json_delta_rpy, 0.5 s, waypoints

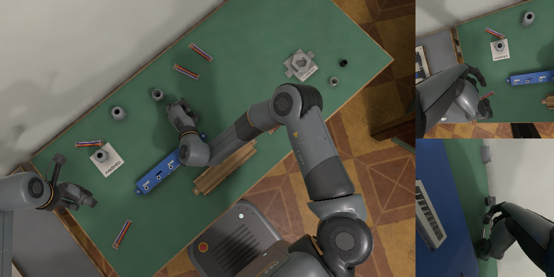R 601 -181 6, 31 -64 -71, 95 26 17, 20, tips 16 21 107, 26 72 109, 6 44 75, -13 40 67. L 503 196 196, -66 -35 -66, -55 -37 75, 16, tips 17 -24 107, 26 -68 109, 6 -44 75, -13 -41 66. Camera 317 -59 1057, 15 -11 -98, -62 -78 -1

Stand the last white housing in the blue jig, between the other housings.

{"right": {"position": {"x": 0.2, "y": 0.2, "z": -1.1}, "rotation": {"roll": 0.0, "pitch": -0.1, "yaw": 0.0}, "grip": 0.11, "thumb": {"thumb_x": 0.9, "thumb_y": 5.0, "thumb_z": 0.0}, "index": {"index_x": -0.4, "index_y": -9.4, "index_z": 0.0}, "middle": {"middle_x": 0.0, "middle_y": 0.0, "middle_z": 0.1}, "ring": {"ring_x": -0.1, "ring_y": 0.3, "ring_z": 0.1}}, "left": {"position": {"x": 0.4, "y": 0.0, "z": -0.2}, "grip": 0.17, "thumb": {"thumb_x": -0.1, "thumb_y": 0.0, "thumb_z": 0.0}, "index": {"index_x": 0.0, "index_y": 0.1, "index_z": -0.8}, "middle": {"middle_x": 0.0, "middle_y": -0.1, "middle_z": -0.7}, "ring": {"ring_x": -0.1, "ring_y": 0.0, "ring_z": 0.1}}}
